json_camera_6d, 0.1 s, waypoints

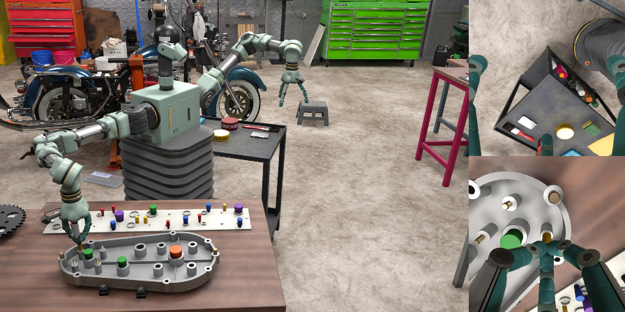R -501 266 1353, -2 91 43, -30 -41 86, 1, tips 0 -9 147, 7 4 147, -7 4 147. L 266 -271 2025, -2 91 42, -56 34 -75, 142, tips 0 82 147, 71 -41 147, -71 -41 147. Base. Camera 1909, 1 -91 -42
{"right": {"position": [-0.501, 0.266, 1.353], "rotation": [-0.952, 0.115, -0.282, -0.304, -0.409, 0.860], "gripper": 0.001, "thumb": [0.000, -0.009, 0.147], "index": [0.007, 0.004, 0.147], "middle": [-0.007, 0.004, 0.147]}, "left": {"position": [0.266, -0.271, 2.025], "rotation": [0.826, 0.251, -0.504, -0.563, 0.343, -0.752], "gripper": 0.142, "thumb": [0.000, 0.082, 0.147], "index": [0.071, -0.041, 0.147], "middle": [-0.071, -0.041, 0.147]}, "base": [0.000, 0.000, 0.000]}

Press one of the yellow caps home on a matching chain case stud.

{"right": {"position": [-0.502, 0.275, 1.356], "rotation": [-0.950, 0.120, -0.290, -0.313, -0.409, 0.857], "gripper": 0.000, "thumb": [0.000, -0.004, 0.145], "index": [0.001, 0.000, 0.144], "middle": [-0.001, 0.000, 0.144]}, "left": {"position": [0.266, -0.271, 2.025], "rotation": [0.826, 0.250, -0.504, -0.563, 0.342, -0.752], "gripper": 0.142, "thumb": [0.000, 0.082, 0.147], "index": [0.071, -0.041, 0.147], "middle": [-0.071, -0.041, 0.147]}, "base": [0.001, 0.000, 0.000]}
